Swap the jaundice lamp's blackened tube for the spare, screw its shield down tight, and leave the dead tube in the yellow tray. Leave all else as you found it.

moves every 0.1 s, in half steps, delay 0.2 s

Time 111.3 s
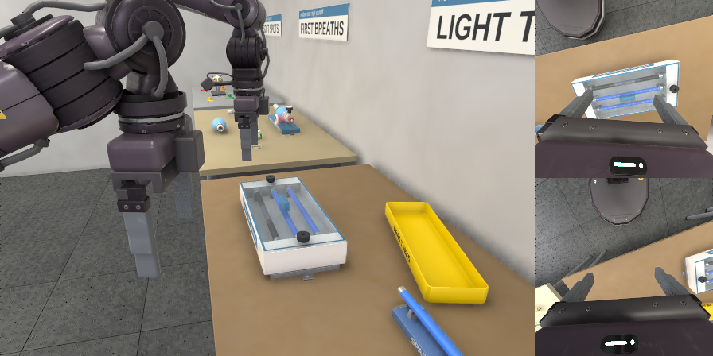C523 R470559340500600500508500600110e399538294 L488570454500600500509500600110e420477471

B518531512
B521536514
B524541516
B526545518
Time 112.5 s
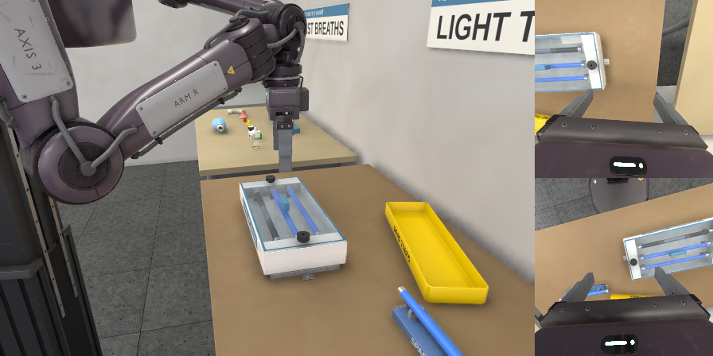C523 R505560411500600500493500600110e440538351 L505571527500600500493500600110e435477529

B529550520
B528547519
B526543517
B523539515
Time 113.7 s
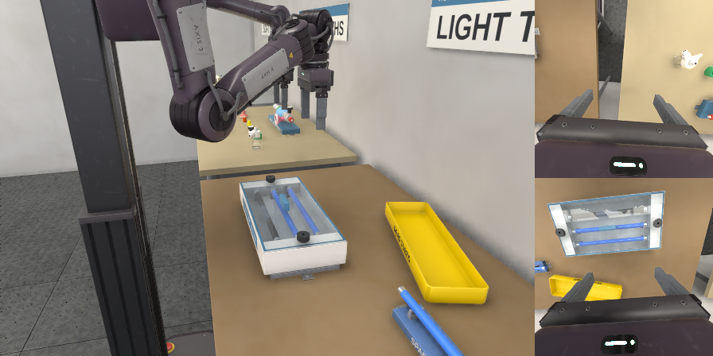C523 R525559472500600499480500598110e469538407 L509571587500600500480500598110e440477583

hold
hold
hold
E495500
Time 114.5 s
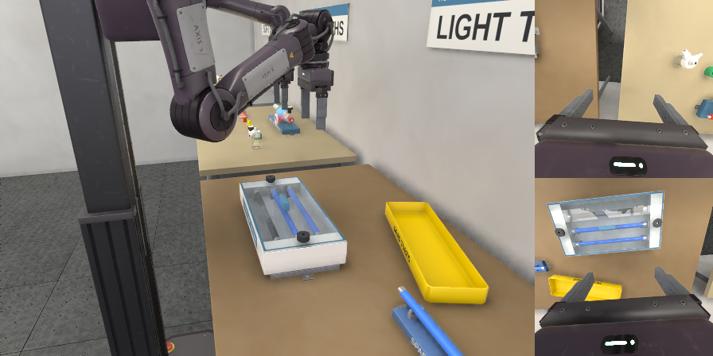C523 R525559472500600500480500598110e470538408 L509571587500600500480500598110e440477583

E367488
E360488
E366488
E385490
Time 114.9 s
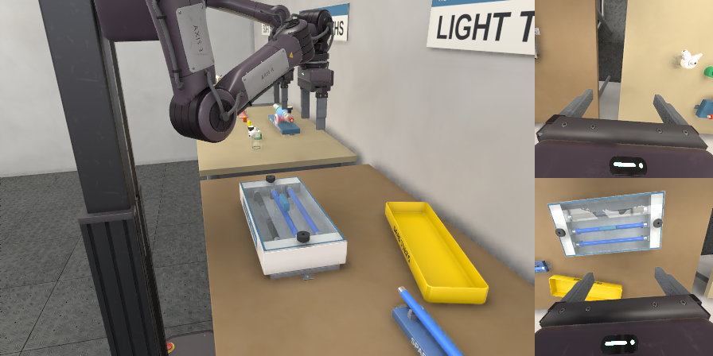C523 R525560472500600500480500598110e470538408 L509571587500600500480500598110e440477583

E416492
E451495
hold
hold
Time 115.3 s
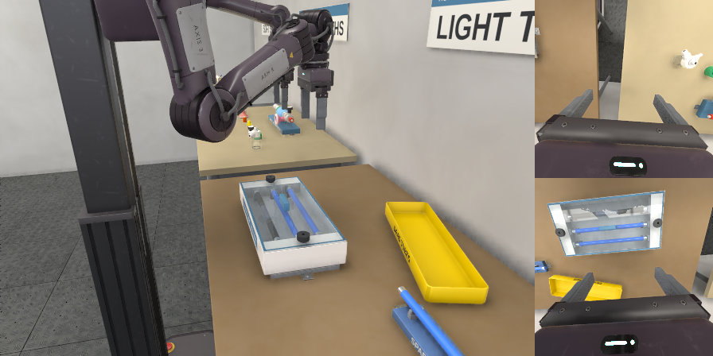C523 R525559472500600500480500598110e470538408 L509571587500600500480500598110e440477583

hold
hold
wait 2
R496504487500510500460 L496498489500512500460
R494512476500524500460 L496502481500526500460
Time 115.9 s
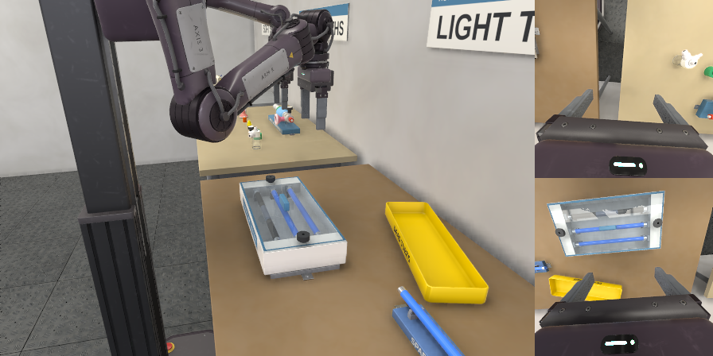C523 R525559472500600500480500598110e470538408 L509571587500600500480500598110e440477583

R492522460500546500460 L494506466500546500460
R489532445500566500500 L493510452500568500500
R485540430500584498500 L492512439500588500460
R483546419500596498460 L489514431500600498460
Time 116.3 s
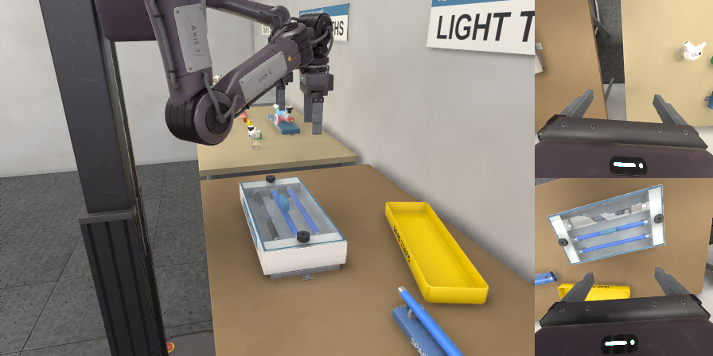C523 R524562468500600499500501600109e468538403 L509572583500600499501501600102e440477583

R484550415500600500464 L489516431500602498471
R486550418500600500500 L489516431500602500500
R485548420500600500500 L491516431500604500500
R483550419500600500500 L491516433500604500500
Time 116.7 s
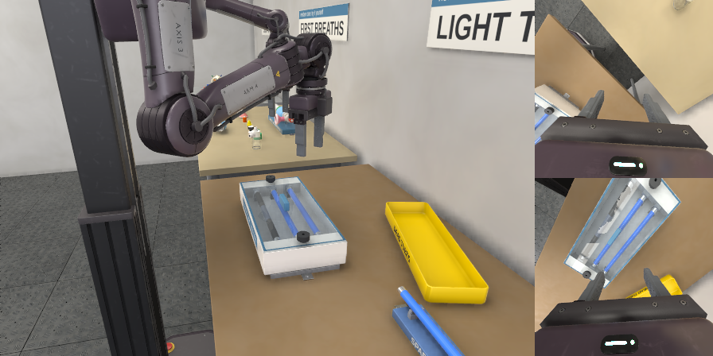C523 R521572451500600500564500576070e461538387 L507575569500600500567500574066e440478583

R484550417500600500500 L491516433500604500500
R486548418500600500500 L491516431500604500500
R485548422500600500500 L489516431500604500500
R485546430498598500500 L489516431500604500500e526518493
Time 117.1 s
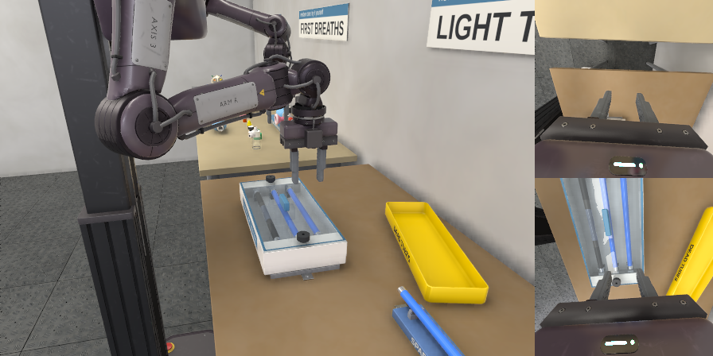C523 R518584433500600500600500509044e449535378 L505579554500600500600500504044e443482582

R490540447498588500500 L491516433500602500500
R493532464500574500500 L493514431500602500500
R496520481500552500500 L491516431500604500500
R498510491498532500500 L491516431500604500500
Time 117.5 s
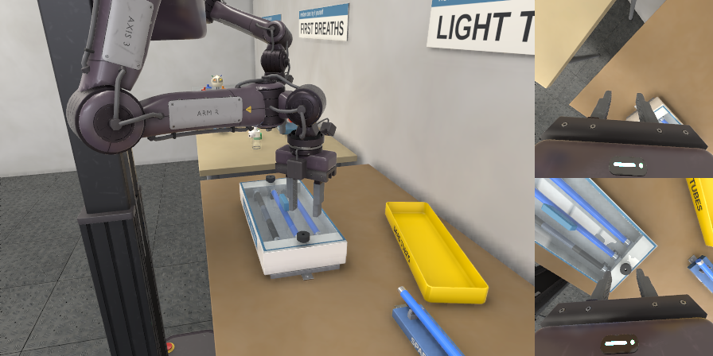C523 R515594418500600500580500440044e438533384 L503583539500600500573500431044e449487580

R499504496498514500500 L491516431500604500500
L489516431498604500500
L489516431498604500500
L491514431500604500500
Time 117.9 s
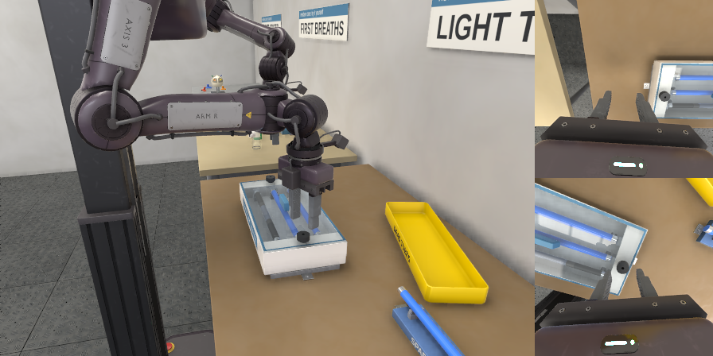C523 R515597416500600500560500420044e436533388 L502587524500600500502500400044e456494576

L491514431500604500500
L491516433500602500500e549520469
L492518439500602498500
L492516447500602500500
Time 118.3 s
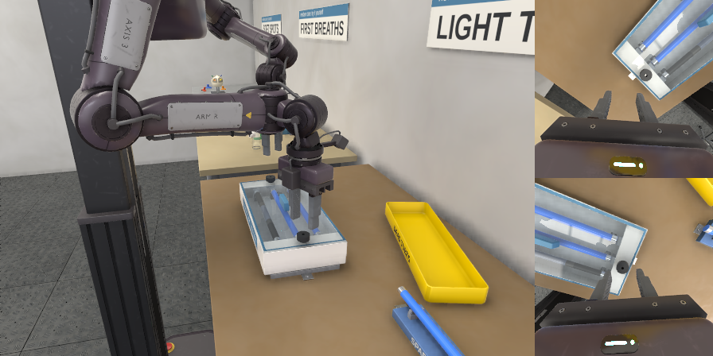C523 R515597416500600500560500420044e437533388 L500591509500600500429500429044e465500570

L493516462500592500500
L496514479500580500500
L498510491500556500500
L497506495498534500500
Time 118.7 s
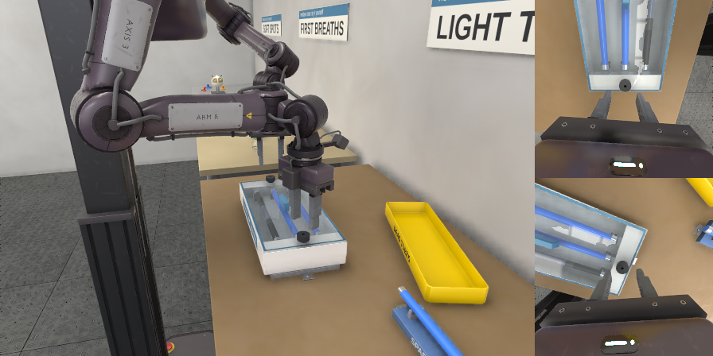C523 R515597416500600500560500420044e437534388 L499595498500600500400500497044e473503564

L498502500498516500500
L500498500500504500500
L498498500
hold
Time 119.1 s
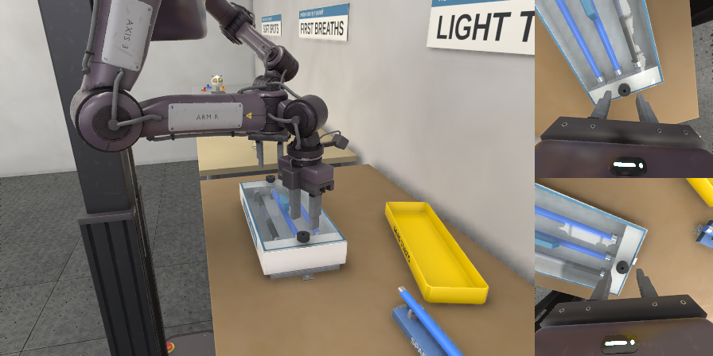C523 R515597416500600500560500420044e437534388 L499597497500600500404500527044e475502563

hold
hold
L496498497
R496498497
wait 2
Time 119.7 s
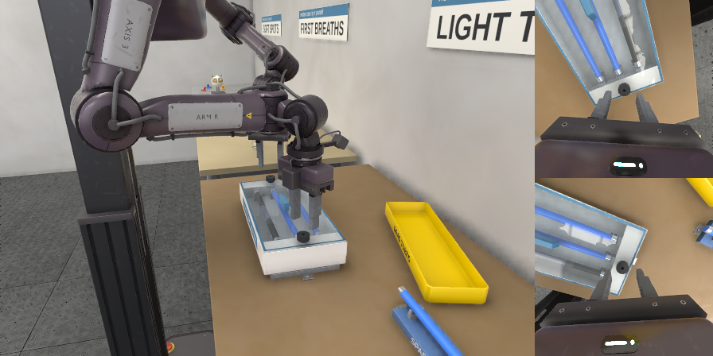C523 R515597416500600500560500420044e437534388 L499596497500600500404500527044e475502563

hold
hold
Re489496504
hold
R498502500500502500500 L496502499500502500500
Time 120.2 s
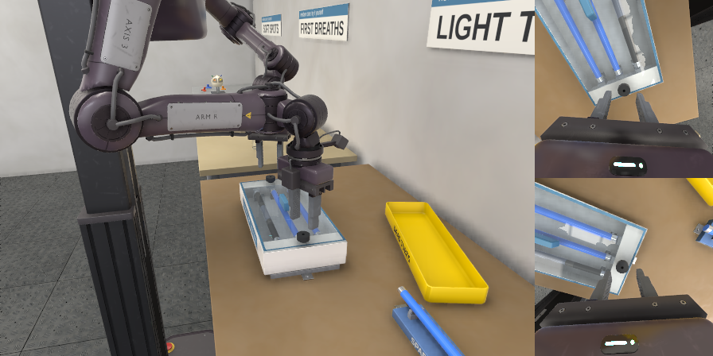C523 R515597416500600500560500420044e437534388 L498596497500600500404500527044e475502563

R498506500500508498500 L496506499500506500500
R498514502500514498500 L498512500500514500500
R496524501502522500500 L500522502500524500500
R496530501500528500500e491502547 L498528502500532500500
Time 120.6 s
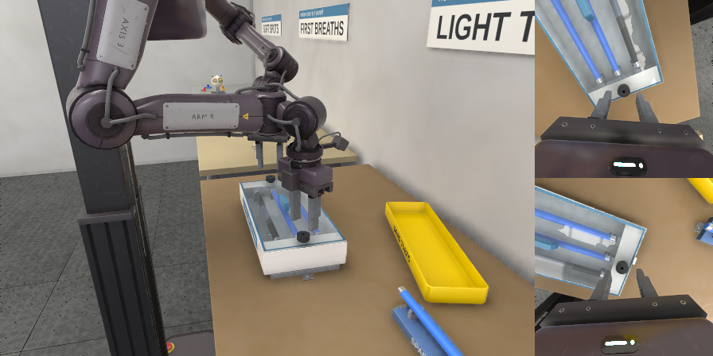C523 R515598416500600500557500418044e435533389 L498597496500600500405500530044e475502563

R496532501500532500500e493500546 L498530502500536500500
R498528500500528500500 L498526500500534500500
R498518500500520500500 L498520498500528498500
R498510500500512500500 L498514498500520498500e515492495
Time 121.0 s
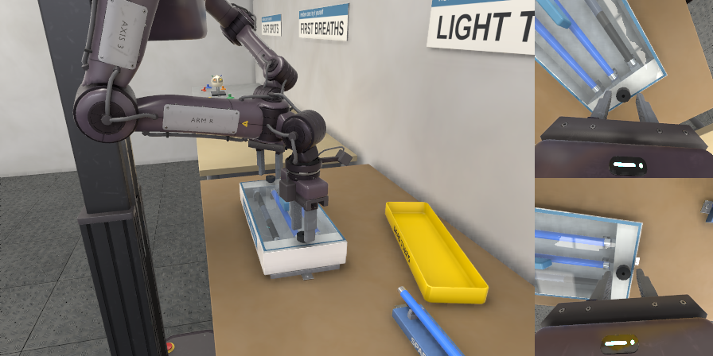C523 R514605416500600500536500407044e432533401 L498605497500600500417500555044e476503561

R496504497
L500500500500502500500
hold
R498500500500500500460 L498498500500500500460
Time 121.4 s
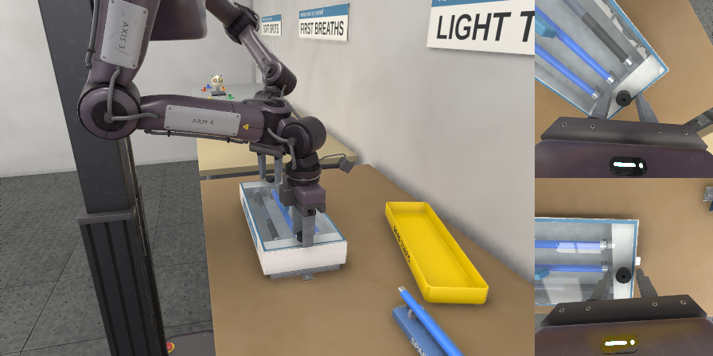C523 R514607416500600500531500405044e432533404 L498607497500600500422500562044e478502561

R498500500500500500460 L498498500500500500460
R500498500500500498460 L498498498500500500460
hold
R498500498500500500468 L498500500500500500466
L498500500
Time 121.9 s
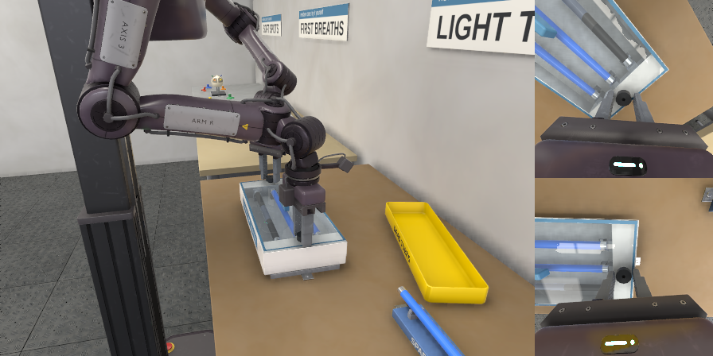C523 R514606416500600500531500405027e432532404 L498606497500600500422500563028e478502561

hold
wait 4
R498500498500456500500 L498500498500456500500
R498500498500412500500 L498500498500412500500
R500500498500398500500 L498500498500396500500
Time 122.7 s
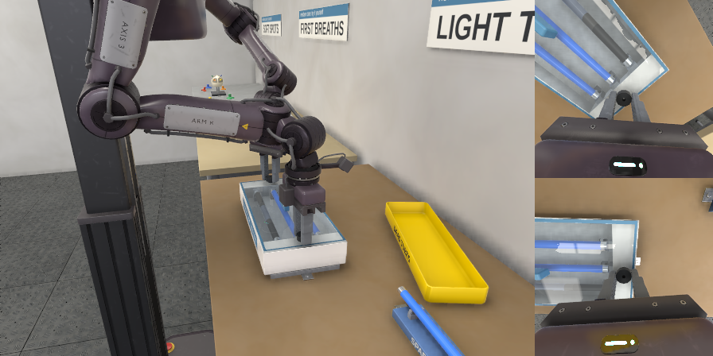C523 R514606416500600500535500406026e432532404 L498606497500600500420500559026e478502561

R500500498500398500500 L498500498500396500500
R500500498500396500500 L498500498500396500500
R500500498500396498500 L498500498500396500500
R500500500500396498500 L498500498500398500500
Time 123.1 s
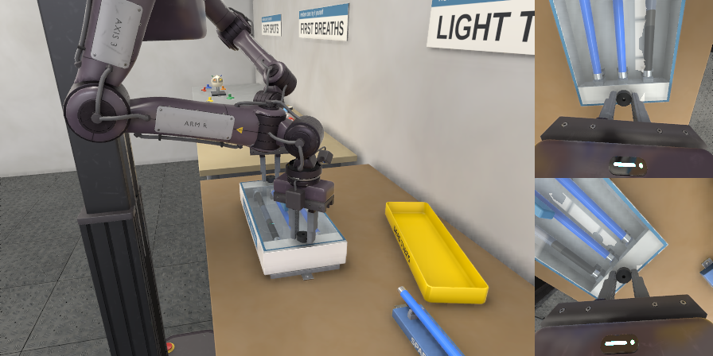C523 R514606416500600500590500457026e431532397 L498606497500600500401500485026e473506561

R500500500500396498500 L498500498500398500500
R500500500500398498500 L498500498500396500500
R500500500500398498500 L498500498500396500500
R500500500500398498500 L498500500500398500500
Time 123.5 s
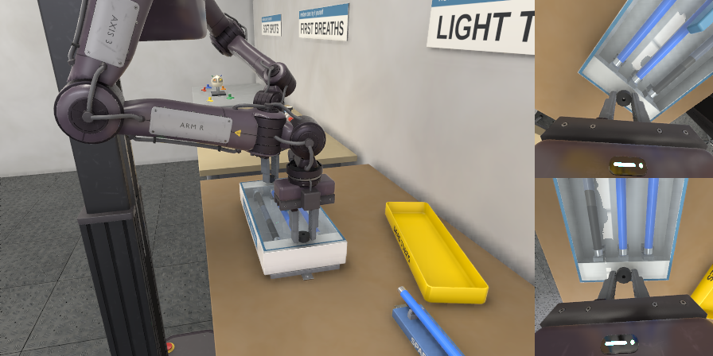C523 R515606416500600500594500535026e430531392 L498606497500600500441500419026e467511561

R500500500500398498500 L498500500500398500500
R500500502500398498500 L498500500500396500500
R500500502500398498500e518504479 L498500500500396500500
R498500502500398498500 L498500500500396500500
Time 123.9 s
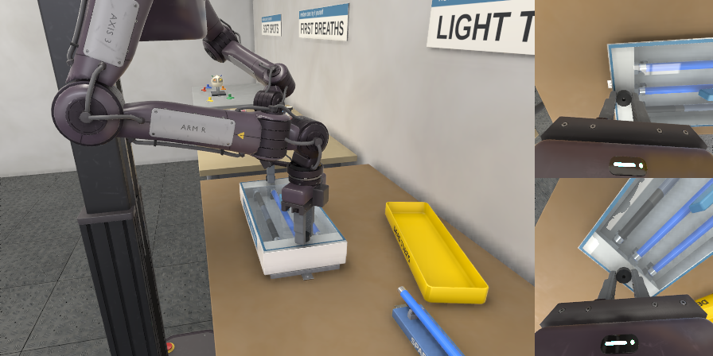C523 R515606416500600500541500591026e431531388 L498606497500600500515500401026e462515559

R498500502500398498500 L498500500500398498500
R498500502500398498500 L498500500500398498500
R498500502500398498500 L498500500500396500500
R498500502500398498500 L498500500500396500500
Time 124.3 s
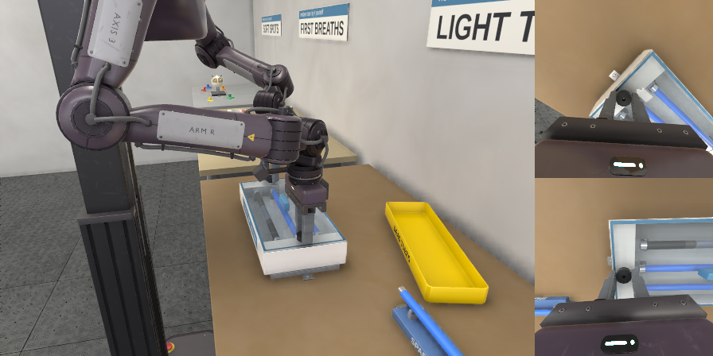C523 R515606416500600500455500589026e436532383 L498606497500600500586500450026e454520556

R498500502500398500500 L498500500500398500500
R498500502500398500500e546502462 L498500500500398498500
R498500502500398500500 L498500498500396498500
R498498500500398498500 L498500498500396498500e462524468
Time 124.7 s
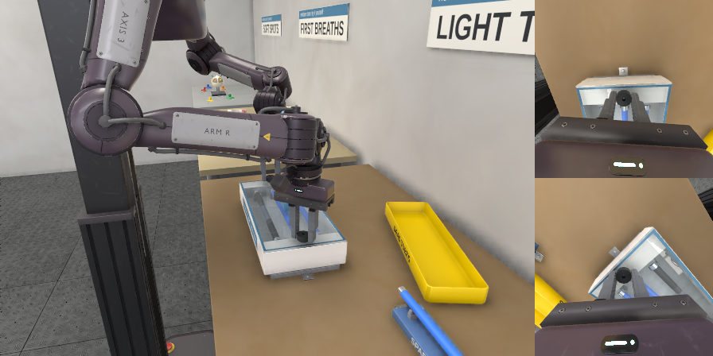C523 R514606417500600500409500540026e441533379 L498606497500600500599500517026e449524553

R498498500500396498500 L498500498500398498500
R498498500500398500500 L498500498500398498500
R498498500500398498500 L498500498500396498500
R500498500500398498500e553478458 L498500498500396498500
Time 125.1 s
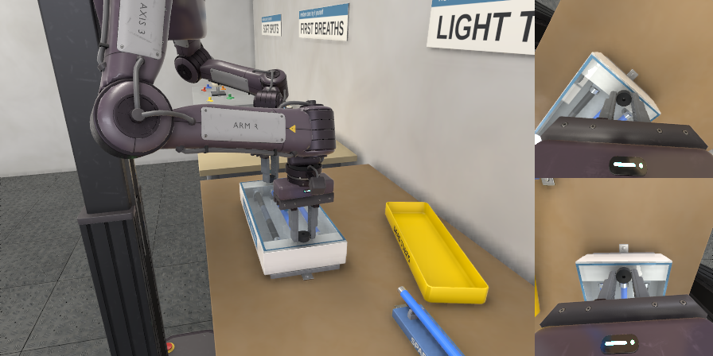C523 R514606417500600500407500463026e453531367 L498606497500600500558500582026e441529547

R500498500500398498500 L498500498500396498500
R500498500500398498500 L498500498500398498500
R500498500500406498500 L498500498500404500500
R500498500500442498500 L498500498500440500500
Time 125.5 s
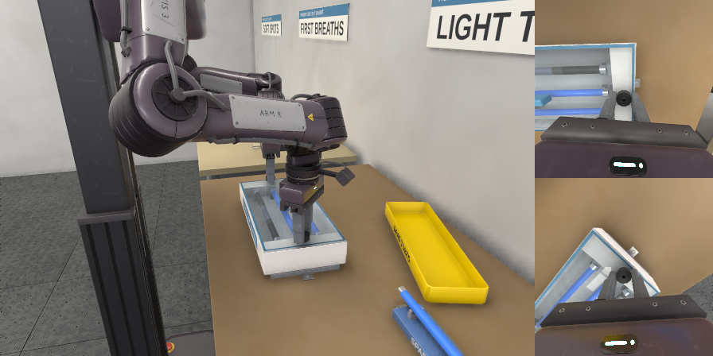C523 R514606416500600500461500408026e465526358 L498606497500600500482500598026e432533537

R500498500500480498500
hold
hold
hold
